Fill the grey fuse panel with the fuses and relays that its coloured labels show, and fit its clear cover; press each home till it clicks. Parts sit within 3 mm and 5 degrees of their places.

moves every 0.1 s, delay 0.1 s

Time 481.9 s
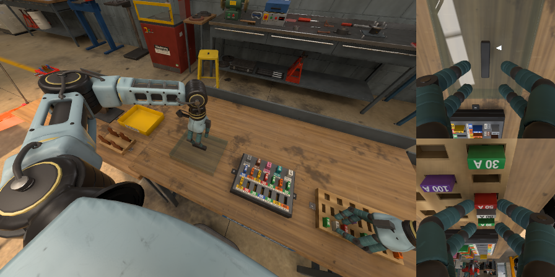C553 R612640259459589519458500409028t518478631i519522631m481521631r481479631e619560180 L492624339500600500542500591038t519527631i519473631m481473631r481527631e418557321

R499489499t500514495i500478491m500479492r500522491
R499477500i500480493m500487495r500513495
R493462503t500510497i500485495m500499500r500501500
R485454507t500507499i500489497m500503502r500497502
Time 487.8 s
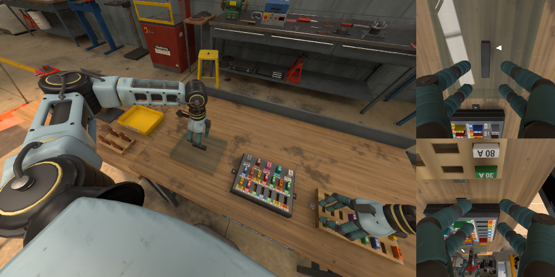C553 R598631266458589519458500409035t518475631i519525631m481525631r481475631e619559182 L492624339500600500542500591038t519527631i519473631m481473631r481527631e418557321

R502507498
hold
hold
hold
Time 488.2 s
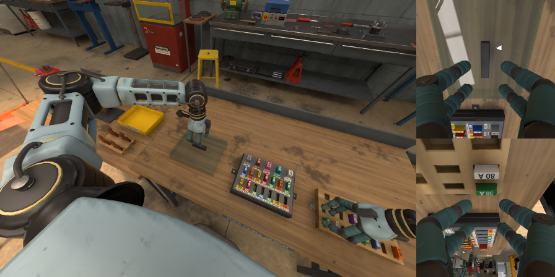C553 R599634265459589519458500409035t518475631i519525631m481525631r481475631e619559182 L492624339500600500542500591038t519527631i519473631m481473631r481527631e418557321

hold
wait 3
R499505499
R500511499
R500515499
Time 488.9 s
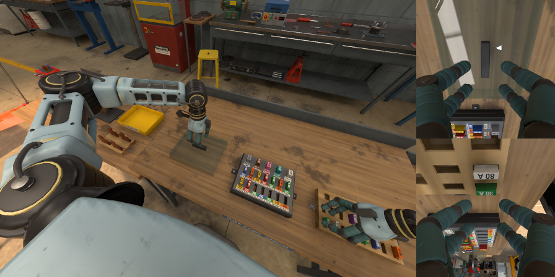C553 R599636265459589519458500409035t518475631i519525631m481525631r481475631e620559183 L492624339500600500542500591038t519527631i519473631m481473631r481527631e418557321

R500515499t500505500i500495500m500495500r500505500
R500510499t500510497i500485496m500486496r500514496
R499506499t500504500i500495500m500496500r500504500
Rt500509497i500486495m500487496r500513496
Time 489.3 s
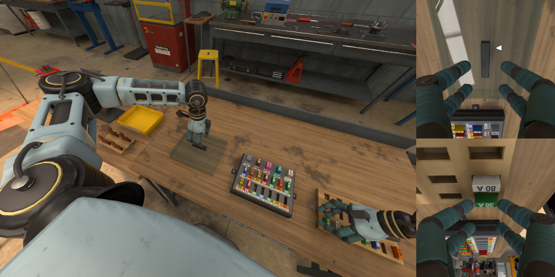C553 R600640265459589519458500409025t518479630i519521631m481517630r481482630e620560184 L492624339500600500542500591038t519527631i519473631m481473631r481527631e418557321

R499499499t500514495i500478491m500483493r500517493
R500489500i500479492
R499476501t500512496i500482494m500493497r500507497
R492461503t500508498i500487496m500502501r500498501
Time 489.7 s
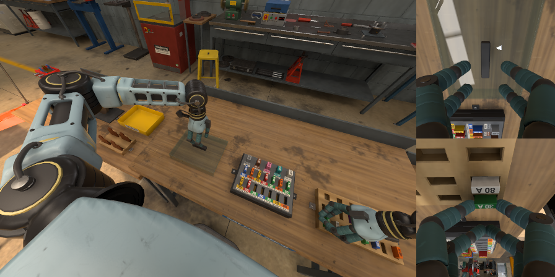C553 R600638265459589519458500409023t518480630i519520631m481506626r481494626e619560183 L492624339500600500542500591038t519527631i519473631m481473631r481527631e418557321

R482454507t500506499i500490498m500505503r500495503
R467463515t500504499i500492498m500506503r500493503
R453478523t500504500i500494499m500507503r500493503
R443492529t500503500i500495499m500506502r500494502
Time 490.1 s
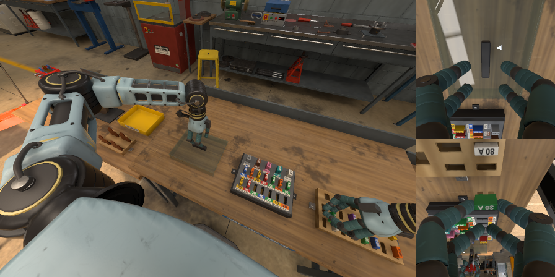C553 R593625269459589519458500409025t518480631i519521631m481511628r481489628e620558185 L492624339500600500542500591038t519527631i519473631m481473631r481527631e418557322

R440497530t500502500i500496499m500505502r500495502
R439499530i500496499m500504501e507488555 Le500500501
R439499529i500497499r500497500e503484561
R439499529m500502500r500498500
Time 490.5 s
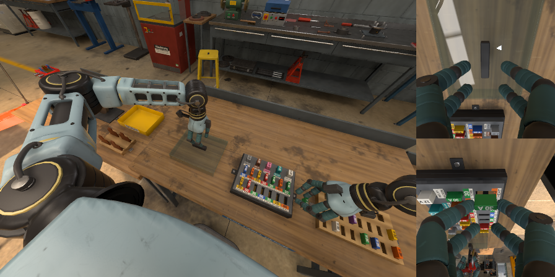C553 R572624279459589519458500409026t518479631i519521631m481516630r481483630e623556203 L492624339500600500542500591038t519527631i519473631m481473631r481527631e418558321

R440501529t500502499m500502500r500498500
R442504529i500497499
R447508526
R462514518i500496499m500499500r500501500
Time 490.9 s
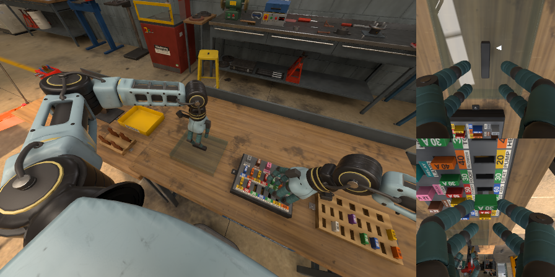C553 R551625290459589518458500409026t518479631i519522631m481518630r481482630e620554225 L492624339500600500542500591038t519527631i519473631m481473631r481527631e418558321

R478517509t500504499i500492498m500496499r500504499
R492514503t500505499i500491498m500494499r500505499
hold
Rt500504499i500493498m500499500r500501500
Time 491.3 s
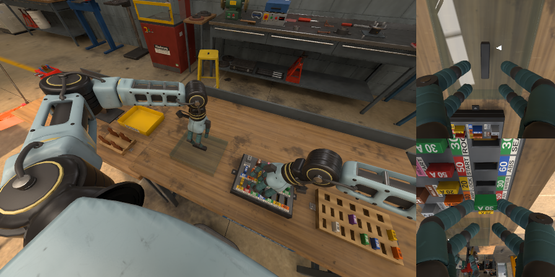C553 R544630294459589519458500409025t518480631i519521631m481515630r481485630e618556232 L492624339500600500542500591038t519527631i519473631m481473631r481527631e418558321

Rt500503499i500495498m500502500r500499500
Ri500496499m500503501r500497501
R500500499t500502500i500497499m500504501r500497501
R501504498r500497501
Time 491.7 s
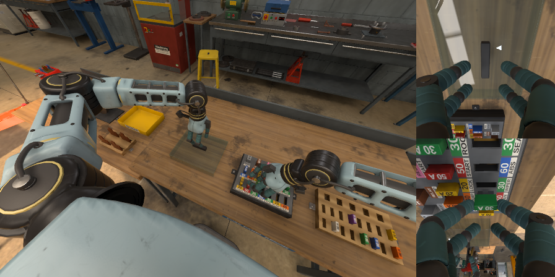C553 R544630294459589519458500409026t518479631i519521631m481516630r481484630e618556232 L492624339500600500542500591038t519527631i519473631m481473631r481527631e418558321

R502508497
R502511497i500497499m500502500r500498500
R501512498t500502499
R500510499e498503504
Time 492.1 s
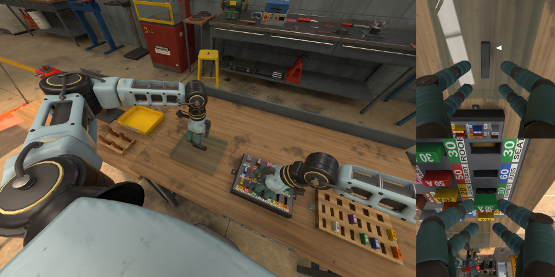C553 R544633293459589519458500409026t518479631i519521631m481518631r481482631e618558232 L492624339500600500542500591038t519527631i519473631m481473631r481527631e418558321

R500508499t500501500i500498500e498501504 Le503497502
R500506499i500499500
Rt500499500i500501500r500499500
R500502499t500496500i500503500m500503500r500497500
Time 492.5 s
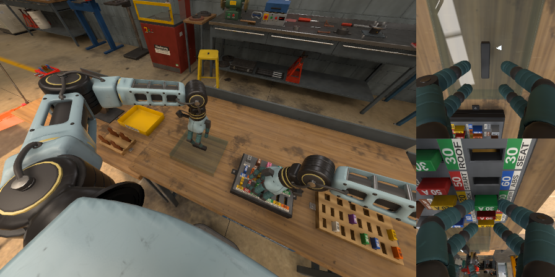C553 R544636293459589519458500409028t518479631i519523632m481519631r481481631e617558233 L492624339500600500542500591038t519527631i519473631m481473631r481527631e418557321

R500499499t500495500i500504500m500505500r500496500
R501489498m500504500r500496500
R505478496i500501500m500503500r500497500
R521477488m500502500r500498500
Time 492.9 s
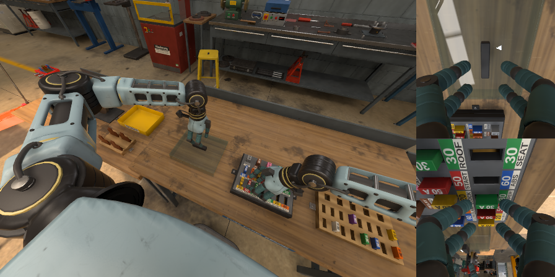C553 R545632293459589519458500409035t518474631i519526632m481523631r481477631e618557231 L492624339500600500542500591038t519527631i519473631m481473631r481527631e418557321

R540483479r500498500
R554491472
R560496469m500501500
R562499468t500501499
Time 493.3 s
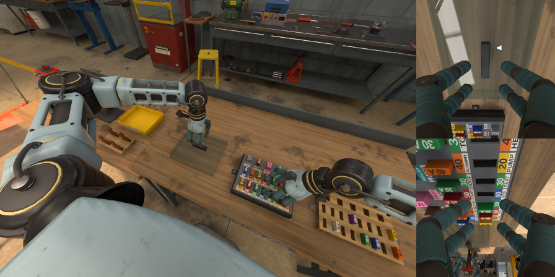C553 R561628285459589520458500409036t518474631i519526632m481524631r481475631e623556213 L492624339500600500542500591038t519527631i519473631m481473631r481527631e418557321

R561500468
R561500469
R561500469
R561500469
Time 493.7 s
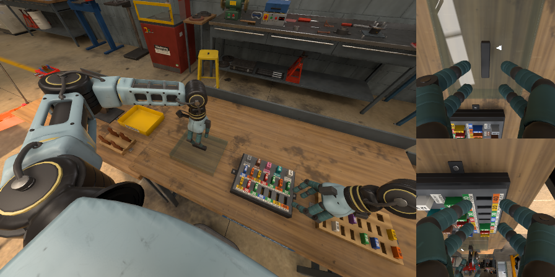C553 R583628275458589520458500409034t518475631i519526632m481525631r481475631e622558192 L492624339500600500542500591038t519527631i519473631m481473631r481527631e418557321

R561501468
R561501468
R561500468
R561500468
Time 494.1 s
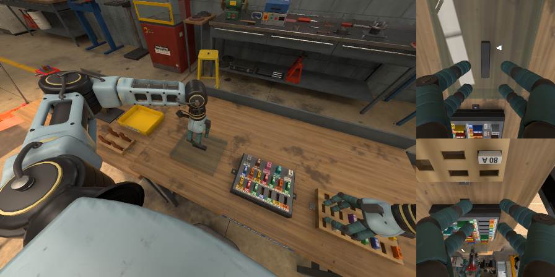C553 R604628264458589519458500409034t518475631i519526632m481525631r481475631e618559180 L492624339500600500542500591038t519527631i519473631m481473631r481527631e418557321

R561500469
R559504470
R555508472
R540514479
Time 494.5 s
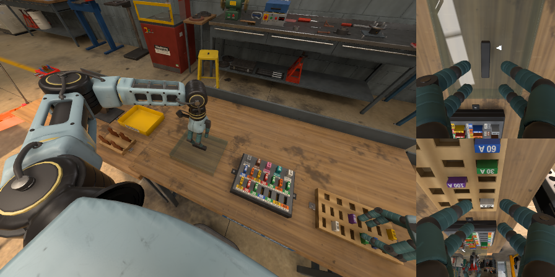C553 R625629254458589519458500409034t518475631i519526632m481525631r481475631e617559176 L492624339500600500542500591038t519527631i519473631m481473631r481527631e418557321

R524517487
R510514493
hold
hold
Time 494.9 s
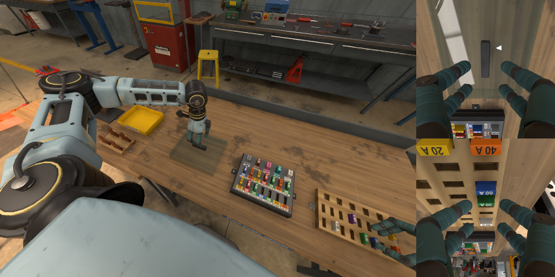C553 R631634250458589519458500409034t518475631i519526632m481525631r481475631e617559177 L492624339500600500542500591038t519527631i519473631m481473631r481527631e418557321

hold
hold
R499506500
R498512501
R498515500
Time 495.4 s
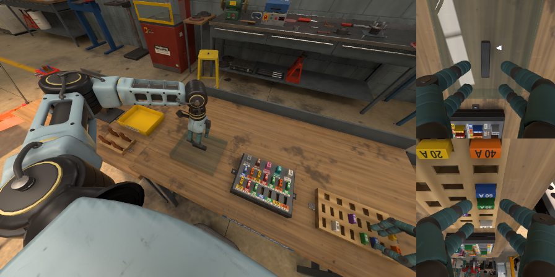C553 R631636250459589519458500409034t518475631i519526632m481525631r481475631e618559178 L492624339500600500542500591038t519527631i519473631m481473631r481527631e418557321

R498514500t500504500i500494499m500496500r500504500
R499510499
Ri500495500
Rt500503500i500494499m500495499r500505499
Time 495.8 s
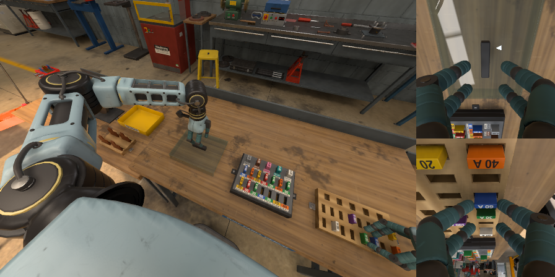C553 R631640250459589519458500409027t518478631i519522631m481522631r481478631e618560179 L492624339500600500542500591038t519527631i519473631m481473631r481527631e418557321

R499498500t500512496i500480492m500481493r500519493
R499488500t500520491i500468484m500470485r500530485
R498475500i500470485m500475487r500525487
R491461504t500517494i500474489m500489496r500510496
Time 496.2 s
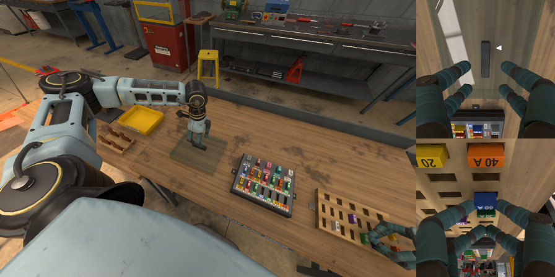C553 R630635250459589519458500409023t518481629i519519630m481505625r481495625e617559178 L492624339500600500542500591038t519527631i519473631m481473631r481527631e418557321

R480454508t500513496i500479492m500496499r500504499
R464463517t500510498i500482494m500499501r500501501
R449479524t500508498i500485495m500502501r500499501
R440492529t500506499i500489497m500505502r500496502
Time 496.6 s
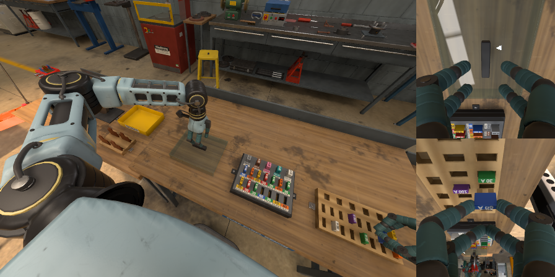C553 R621624256460589519458500409024t518480630i519520631m481507627r481493627e616558175 L492624339500600500542500591038t519527631i519473631m481473631r481527631e418557322

R437497530t500505499i500492498m500506502r500494502
R437499530t500504500i500493499m500507503r500493503
R436500530t500503499i500495498m500506502r500493502
R436500530t500502500i500495499m500505502
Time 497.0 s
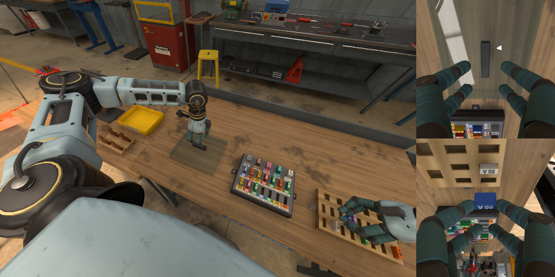C553 R599623267460590519458500409025t518479631i519521631m481514629r481486629e619559181 L492624339500600500542500591038t519527631i519473631m481473631r481527631e418557321

R436500530i500496499m500504501r500496501e511499538
R436500530m500503501r500497501e510498545
R436499530i500497499e509497550
R436500530t500502499m500502500
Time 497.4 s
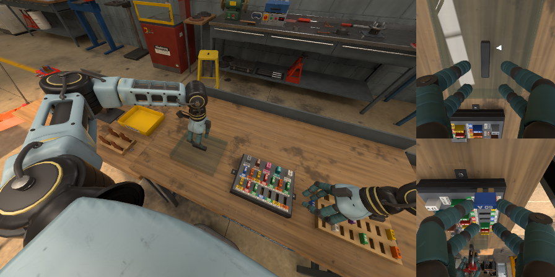C553 R574624279459589519458500409026t518479631i519521631m481517630r481482630e623558196 L492624339500600500542500591038t519527631i519473631m481473631r481527631e418557321

R437500529r500498500
R439503529
R443507526t500503499i500495499m500498500r500501500
R459514519t500507498i500490497m500493498r500507498
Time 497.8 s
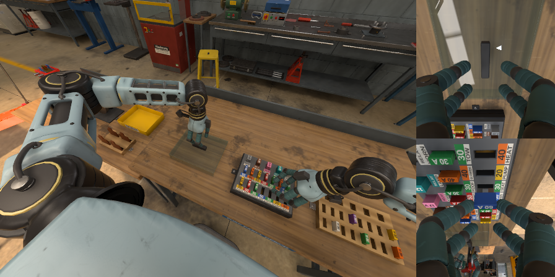C553 R556624288459590518458500409026t518479631i519521631m481518630r481481630e622558217 L492624339500600500542500591038t519527631i519473631m481473631r481527631e418557321

R476518510t500509498i500486496m500489497r500511497
R490515503m500492497r500509497
Rt500506498i500489497m500498499r500503499
Rt500505499i500491498m500503501r500497501
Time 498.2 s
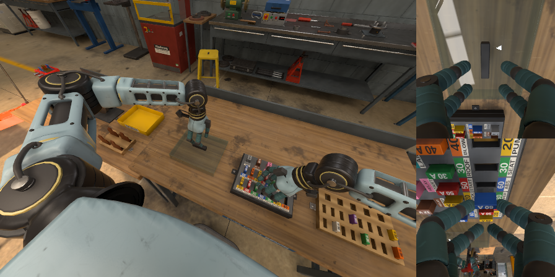C553 R550629290459589519458500409024t518480631i519520631m481509628r481490628e620561223 L492624339500600500542500591038t519527631i519473631m481473631r481527631e418557321

Rt500504499i500493498m500505502r500495502
Rt500503499i500494498m500506502r500494502
R500500500t500502500i500496499m500505502r500495502
R500505499m500504501r500496501
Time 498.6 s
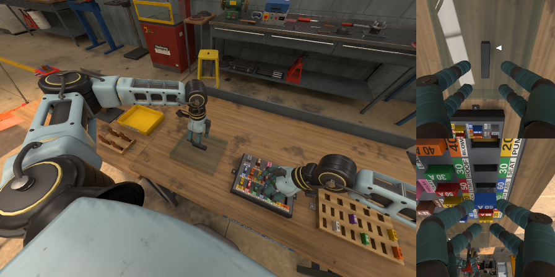C553 R550629291459589519458500409025t518479631i519521631m481515630r481485630e621561223 L492624339500600500542500591038t519527631i519473631m481473631r481527631e418557321

R500510499m500503501r500497501
R500513499t500502499i500497499
R500513499i500498499e498502505
R499511499t500501500i500499500m500499500r500501500
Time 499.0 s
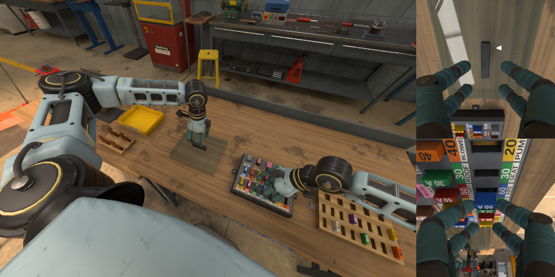C553 R550633291459589519458500409026t518479631i519521631m481518631r481482631e620562224 L492624339500600500542500591038t519527631i519473631m481473631r481527631e418557321

R499507499t500499500i500501500m500500499r500500499
R500504499t500496501i500503500m500503500r500497500
R501500499t500495500i500504500m500505500r500495500
R501489498
